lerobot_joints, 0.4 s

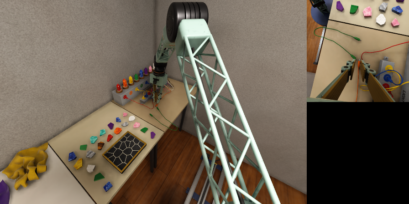R joints -8 54 78 5 53 -141, 919 146 84, -10 6 -99, 57 82 -1, 22. Torso joints 155. Base. Head -2 40. Camera 65 206 775, 77 -3 -64, -4 -100 0
{"j1.pos": -7.8, "j2.pos": 54.3, "j3.pos": 78.3, "j4.pos": 5.2, "j5.pos": 52.5, "j6.pos": -141.1, "grip.pos": 12, "t1.pos": 155.1, "forward.pos": 0.0, "left.pos": 0.0, "turn_left.pos": 0.0, "pan.pos": -2.1, "tilt.pos": 39.9}

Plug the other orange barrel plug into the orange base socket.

{"j1.pos": -7.6, "j2.pos": 57.9, "j3.pos": 75.8, "j4.pos": 5.1, "j5.pos": 51.2, "j6.pos": -142.8, "grip.pos": 12, "t1.pos": 155.0, "forward.pos": 0.0, "left.pos": 0.0, "turn_left.pos": 0.0, "pan.pos": -2.0, "tilt.pos": 39.9}
